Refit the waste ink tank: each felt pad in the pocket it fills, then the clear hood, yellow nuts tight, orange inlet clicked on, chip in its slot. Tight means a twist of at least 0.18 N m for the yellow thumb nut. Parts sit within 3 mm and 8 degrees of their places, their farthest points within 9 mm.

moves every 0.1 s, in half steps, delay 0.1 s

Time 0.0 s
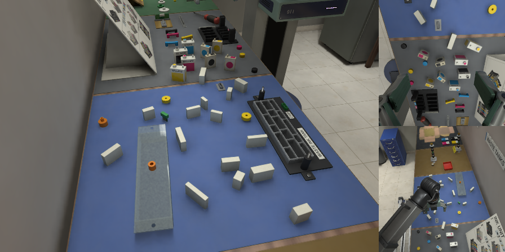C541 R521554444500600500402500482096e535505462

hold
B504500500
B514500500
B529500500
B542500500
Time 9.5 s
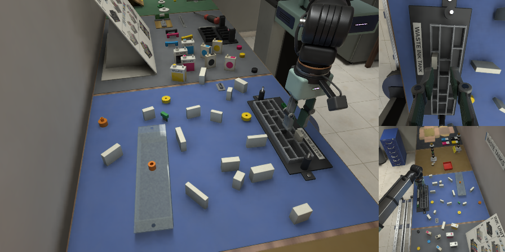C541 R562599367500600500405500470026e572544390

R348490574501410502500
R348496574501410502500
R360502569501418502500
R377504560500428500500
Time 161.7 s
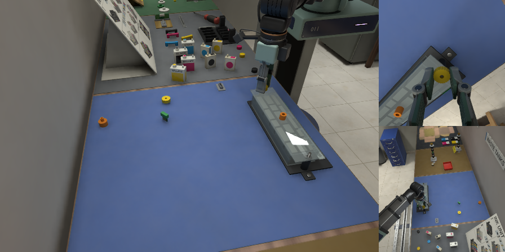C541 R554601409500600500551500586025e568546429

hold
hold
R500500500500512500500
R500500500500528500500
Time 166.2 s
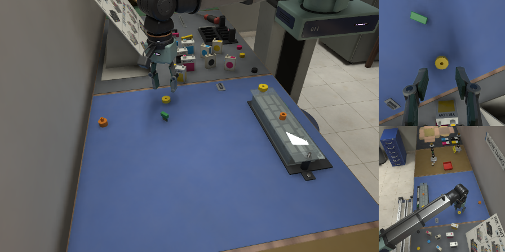C541 R483601412500600500405500532044e503546427

R500520500
R500540497
R500554497
R502554499
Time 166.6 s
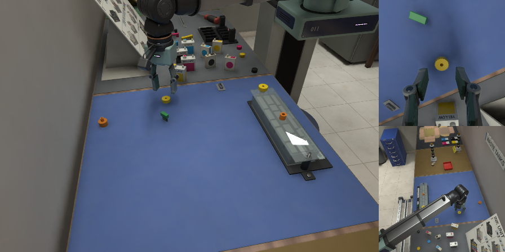C541 R483604412500600500405500532044e502548427

R500542500
R500530500500500500477
R500518500
R500510500
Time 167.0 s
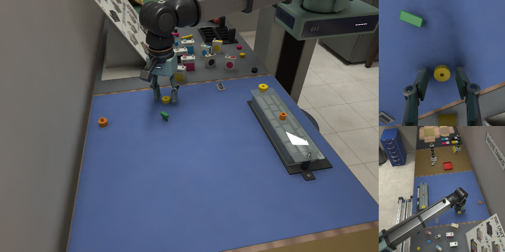C541 R483611411500600500405500532042e502555427

hold
hold
R500504500500500500494
hold
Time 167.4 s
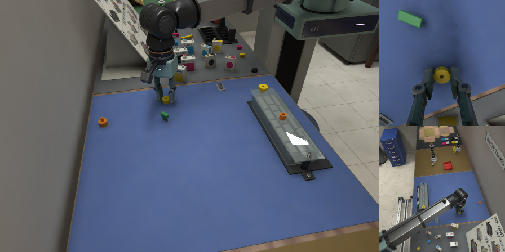C541 R483612411500600500405500532025e502556427

hold
R500480500
R503452497500494500500
R523412481500468500500
R549392461500436500500
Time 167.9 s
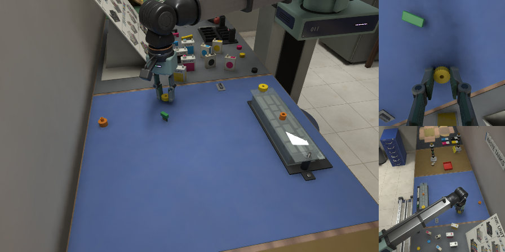C541 R483608411500600500405500530025e503554427

R582408433500404500500
R609438412500384500500
R629470396500374500500
R637488389500370500500
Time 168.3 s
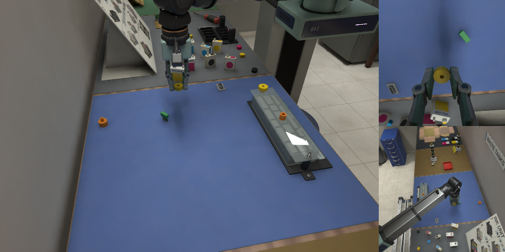C541 R496594401500600500402500480025e512541419

R638496388499370498500
R640498387499370498500
R640500387499370498500
R640500387500368500500
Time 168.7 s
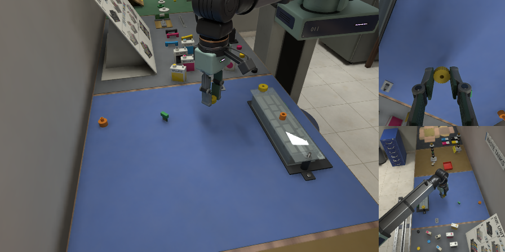C541 R518594383500600500439500421025e531539404

R640500387500368500500
R640500387500368500500
R641500388499370498500
R638500391499372498500
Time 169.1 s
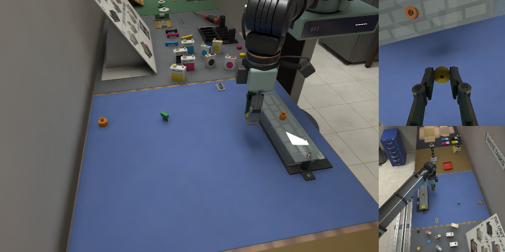C541 R540594364499600500507500400025e551539388

R626502401499382498500
R609502412500396500500
R584506432500420500500
R559508452500442500500
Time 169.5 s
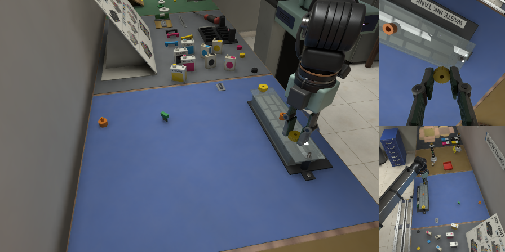C541 R560594349499600500565501424025e568539373

R534510472500466497500
R515510487
hold
R502504499500498500500
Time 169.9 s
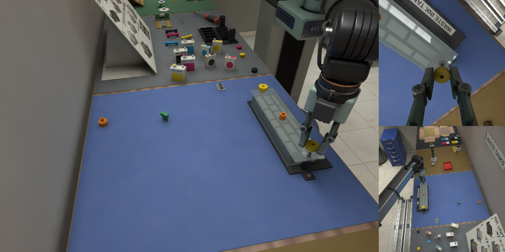C541 R566595344500600500579500439025e574541367

R500502500
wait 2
R501506502
R501512502
R501516502
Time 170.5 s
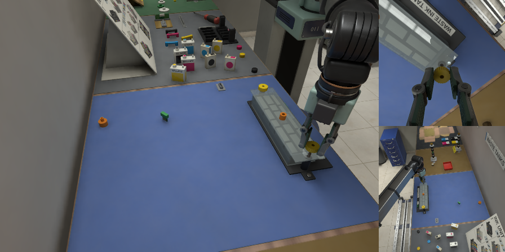C541 R566596344500600500579500439025e575541367

R501518502
R500520500
R500520500
R500516500
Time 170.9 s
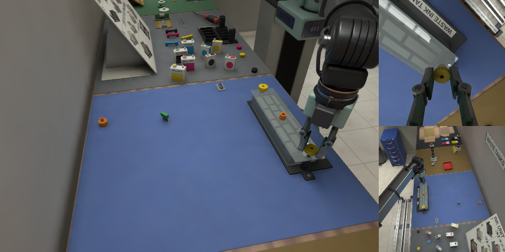C541 R566599344500600500579500439025e575544367

hold
hold
R500504500500516500500
R500506500500536500507
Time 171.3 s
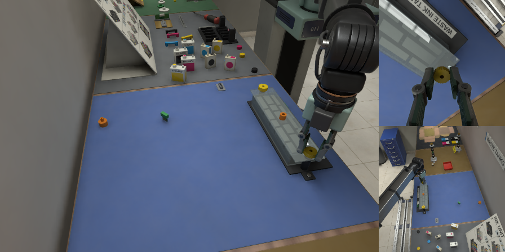C541 R566600344500600500579500439025e575545367

R500506500500572500500
R500506500500606500500
R500506500500630500500
R500506500500640500500
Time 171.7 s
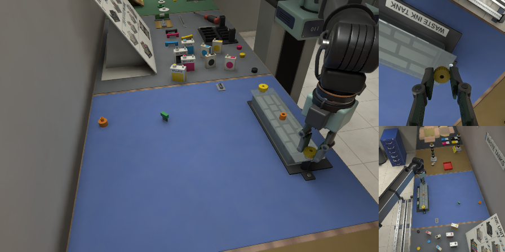C541 R566600344500600500557500418025e575545367

R500506500500644500500
R500506500500646500500
R500506500500648500500
R500506500500648500500
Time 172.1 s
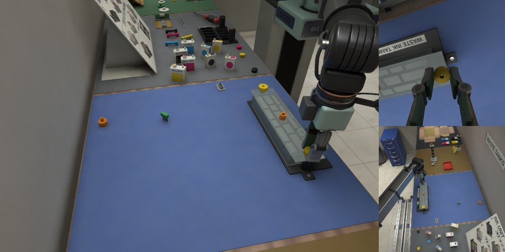C541 R566600344500600500483500401025e575545367

R500506500500648500500
R500506500502646499500
R500506500502646499500
R500506500502646499500
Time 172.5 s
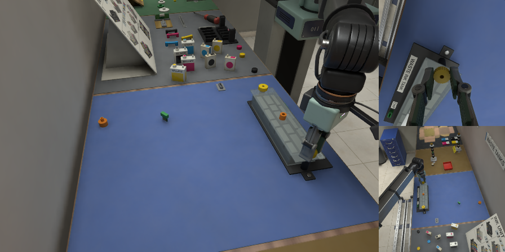C541 R566600344500600500424500435025e575545367

R500506500500648500500
R500504500500648500500
R500504500500648500500
R500504500500646500500
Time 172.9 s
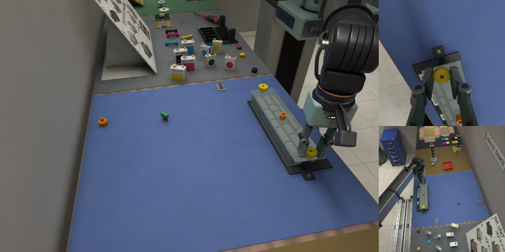C541 R566600344500600500402500519025e575545367

R500504500500646500500
R500504500502646499500
R500504500502648499500
R500504500500648500500
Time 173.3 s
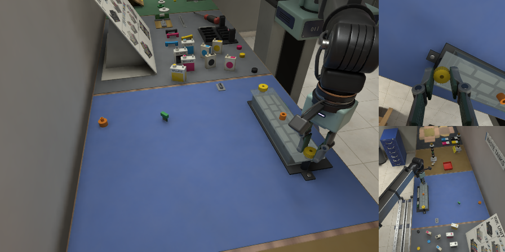C541 R566600344500600500445500584025e575545367

R500504500500648500500
R500504500500646500500
R500504500500646500500
R500504500500646500500
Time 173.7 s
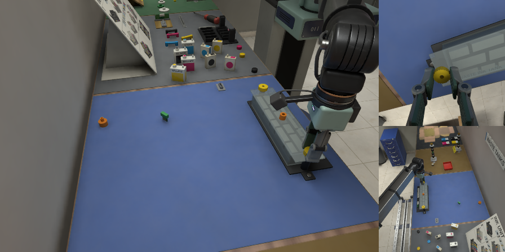C541 R566600344500600500522500598025e575545367

R500504500500648500500
R500504500500648500500
R500504500500648500500
R500504500500640500500
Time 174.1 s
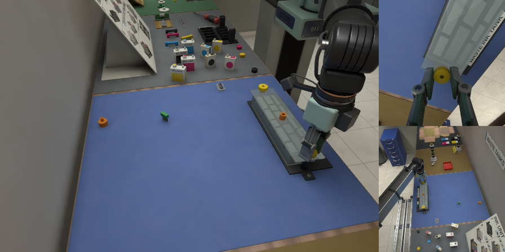C541 R566600344500600500585500553025e575545367

R500504500500602500500
R500504500500560500500
hold
hold
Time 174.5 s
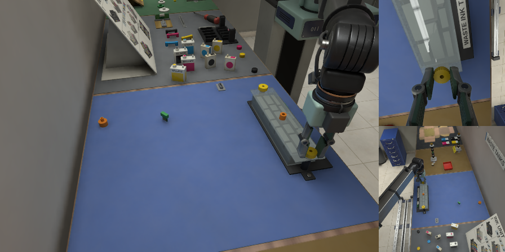C541 R566600344500600500600500494025e575545367

hold
hold
R500500500500500500500
hold
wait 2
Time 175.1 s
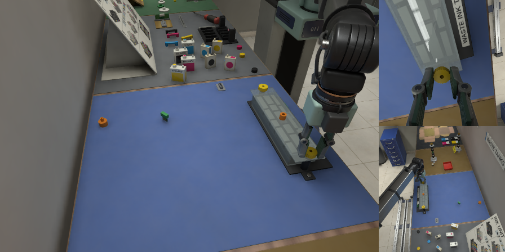C541 R566600344500600500600500490025e575545368

R500502500502454499510
R500504500502410499500
R500504500500372500500
R500502500500358500500
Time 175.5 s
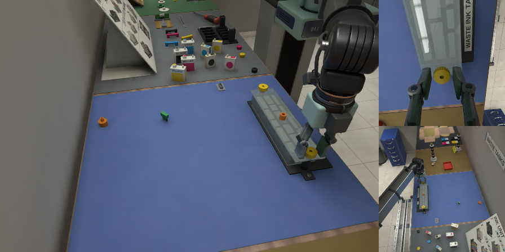C541 R566601344500600500598500518035e575545367

R500500500500352500500
R500500500500350500500
R500500500500350500500
R500500500500350500500
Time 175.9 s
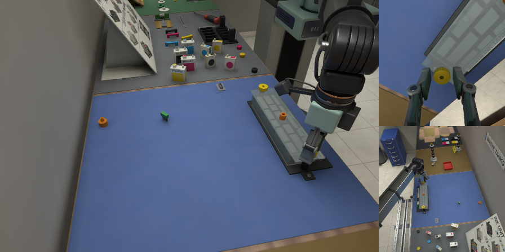C541 R566601344500600500555500583035e575546367

R500500500500350500500
R500500500500350500500
R500500500500350500500
R500500500500350500500
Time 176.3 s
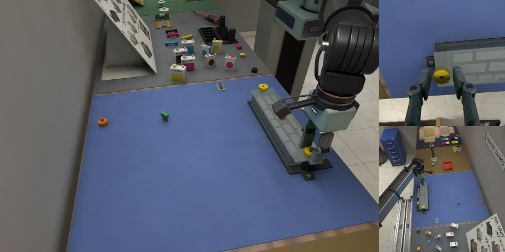C541 R566601344500600500477500597035e575546367

R500500500500350500500
R500500500500350500500
R500500500500350500500
R500500500500350500500
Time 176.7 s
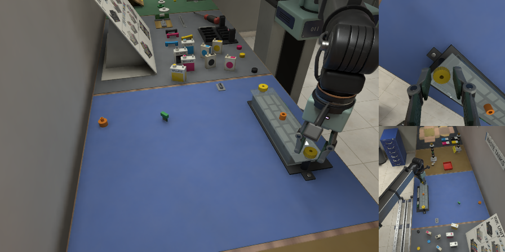C541 R566601344500600500413500549035e575546367

R500500500500350500500
R500500500500350500500
R500500500500350500500
R500500500500350500500
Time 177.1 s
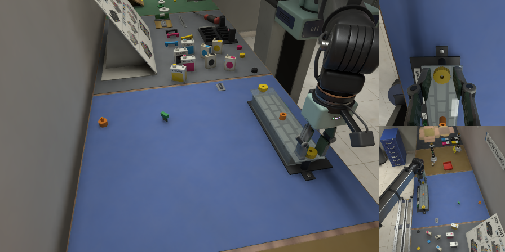C541 R566601344500600500405500470035e575546368

R500500500500350500500
R500500500500350500500
R500500500500350500500
R500500500500350500500
